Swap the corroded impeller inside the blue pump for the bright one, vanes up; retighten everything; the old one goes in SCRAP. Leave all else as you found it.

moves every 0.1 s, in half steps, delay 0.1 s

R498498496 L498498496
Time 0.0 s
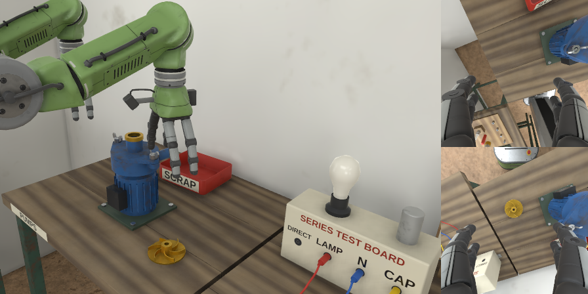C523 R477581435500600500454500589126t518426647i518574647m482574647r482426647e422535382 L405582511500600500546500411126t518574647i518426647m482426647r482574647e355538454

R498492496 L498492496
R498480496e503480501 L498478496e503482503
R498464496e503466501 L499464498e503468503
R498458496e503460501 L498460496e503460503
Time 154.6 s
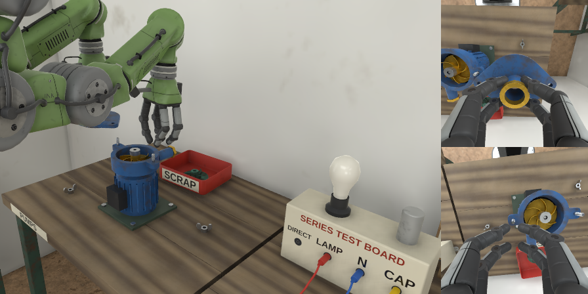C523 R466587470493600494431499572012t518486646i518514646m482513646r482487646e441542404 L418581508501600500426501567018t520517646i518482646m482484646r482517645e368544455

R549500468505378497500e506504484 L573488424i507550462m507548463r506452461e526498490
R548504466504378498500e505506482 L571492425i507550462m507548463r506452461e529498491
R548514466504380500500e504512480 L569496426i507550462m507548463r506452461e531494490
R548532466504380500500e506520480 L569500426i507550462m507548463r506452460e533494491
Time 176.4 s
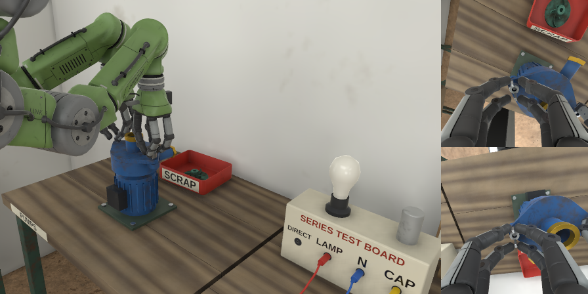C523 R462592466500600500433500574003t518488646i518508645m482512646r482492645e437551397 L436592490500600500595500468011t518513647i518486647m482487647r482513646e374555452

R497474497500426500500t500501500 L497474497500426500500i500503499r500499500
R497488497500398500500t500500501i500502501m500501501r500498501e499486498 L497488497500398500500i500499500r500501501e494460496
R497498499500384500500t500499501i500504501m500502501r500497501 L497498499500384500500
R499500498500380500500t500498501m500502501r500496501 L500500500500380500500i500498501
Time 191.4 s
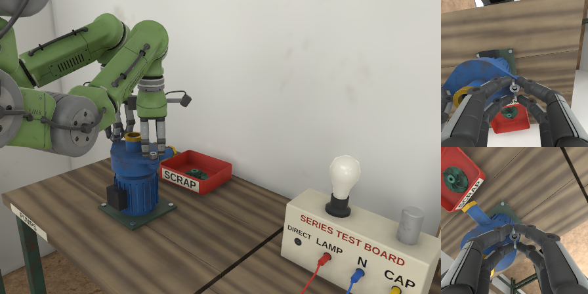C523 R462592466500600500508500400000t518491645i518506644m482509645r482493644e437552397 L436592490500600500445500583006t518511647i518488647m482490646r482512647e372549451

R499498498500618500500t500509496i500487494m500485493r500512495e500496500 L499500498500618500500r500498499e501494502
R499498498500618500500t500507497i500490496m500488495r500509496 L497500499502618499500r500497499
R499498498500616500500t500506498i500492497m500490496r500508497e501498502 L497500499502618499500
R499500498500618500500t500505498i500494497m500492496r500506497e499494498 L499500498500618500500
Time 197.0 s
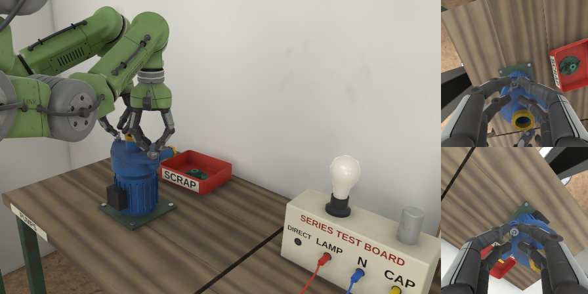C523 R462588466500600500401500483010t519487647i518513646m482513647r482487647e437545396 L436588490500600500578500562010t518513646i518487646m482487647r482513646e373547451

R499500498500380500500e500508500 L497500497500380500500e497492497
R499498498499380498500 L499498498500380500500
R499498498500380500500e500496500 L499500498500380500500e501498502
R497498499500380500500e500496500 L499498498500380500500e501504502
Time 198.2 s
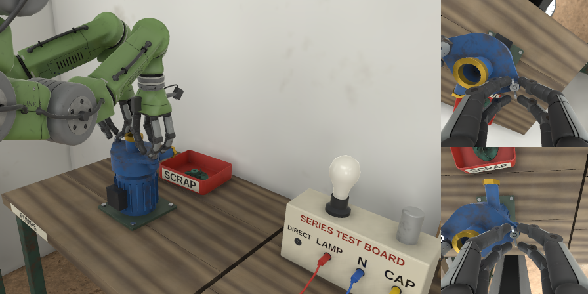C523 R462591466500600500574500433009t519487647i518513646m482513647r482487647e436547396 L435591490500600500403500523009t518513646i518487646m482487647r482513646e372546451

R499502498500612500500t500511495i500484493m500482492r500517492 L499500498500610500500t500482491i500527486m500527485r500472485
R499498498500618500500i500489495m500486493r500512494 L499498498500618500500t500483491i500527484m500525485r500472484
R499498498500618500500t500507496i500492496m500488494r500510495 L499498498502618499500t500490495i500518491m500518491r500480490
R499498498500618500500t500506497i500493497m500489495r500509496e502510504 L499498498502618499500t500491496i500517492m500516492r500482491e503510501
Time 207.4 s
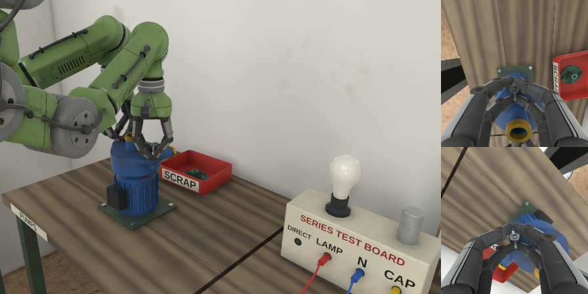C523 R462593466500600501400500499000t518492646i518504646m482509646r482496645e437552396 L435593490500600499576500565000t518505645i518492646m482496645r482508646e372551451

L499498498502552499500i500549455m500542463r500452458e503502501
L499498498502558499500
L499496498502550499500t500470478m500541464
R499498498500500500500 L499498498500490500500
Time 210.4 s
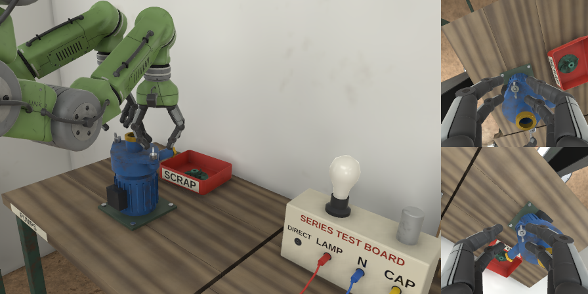C523 R469585463500600501400500499038t518473646i518527646m482527646r482473646e438549397 L431585496500600499589500546038t519527647i518474646m482473647r482527646e372546452

R597488448 L440488594503500501500
R579492457497500499500 L449492576
R557494467 L463494553
R526494481 L479494525
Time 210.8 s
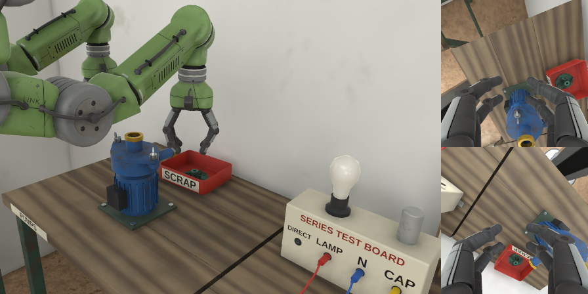C523 R486583454499600500400499500039t518472646i518528646m482528646r482472647e443546395 L421583512500600499589500546040t519528647i518472646m482472647r482528646e371545459

R507496490
hold
hold
hold
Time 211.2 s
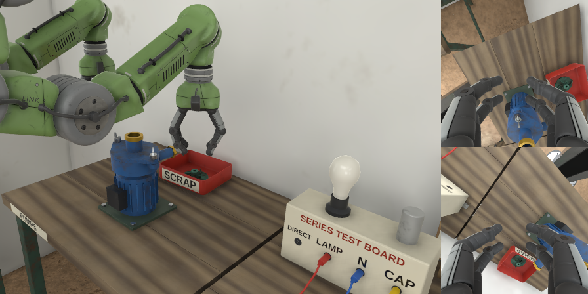C523 R489583452500600500400500499039t518472646i518528646m482528646r482472647e444545395 L418583516500600500589500546040t519528647i518472646m482472647r482528646e371545460

R500500500
hold
hold
R497500499 L499500498
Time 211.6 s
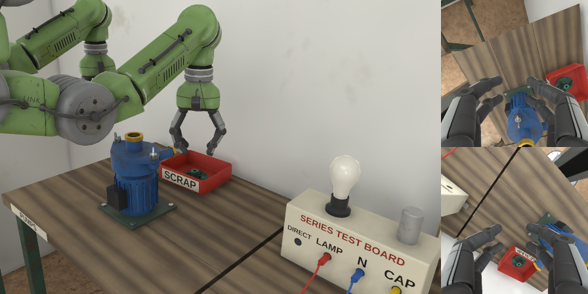C523 R489583452500600500400500499039t518472646i518528646m482528646r482472647e444545395 L419583516500600500589500546040t519528647i518472646m482472647r482528646e371545460

hold
R497500499 L497500499
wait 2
L499500498
hold
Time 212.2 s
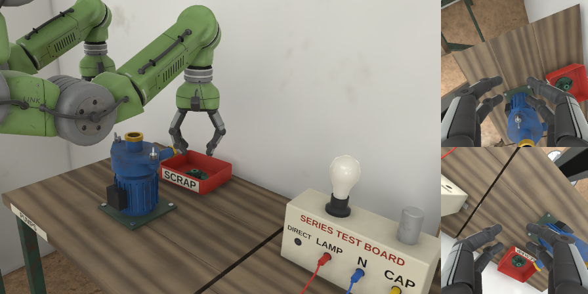C523 R489583452500600500400500499039t518472646i518528646m482528646r482472647e444545395 L418583516500600500589500546040t519528647i518472646m482472647r482528646e371545460

hold
hold
hold
hold
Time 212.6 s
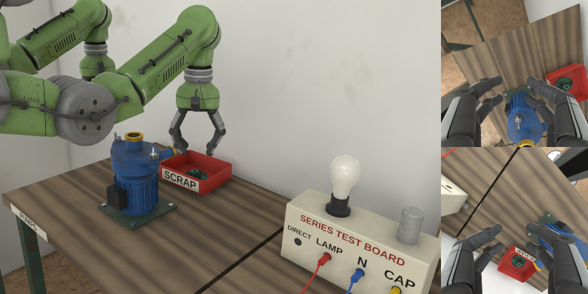C523 R489583452500600500400500499039t518472646i518528646m482528646r482472647e444545395 L418583516500600500589500546040t519528647i518472646m482472647r482528646e371545460

hold
hold
hold
hold
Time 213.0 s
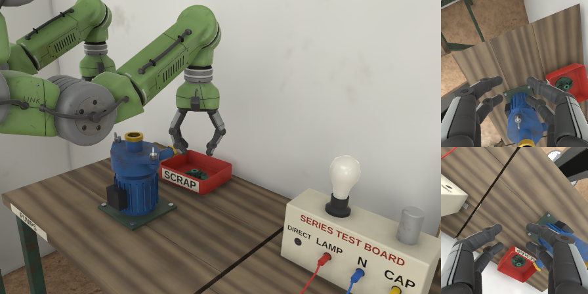C523 R489583452500600500400500499039t518472646i518528646m482528646r482472647e444545395 L418583516500600500589500546040t519528647i518472646m482472647r482528646e371545460

done
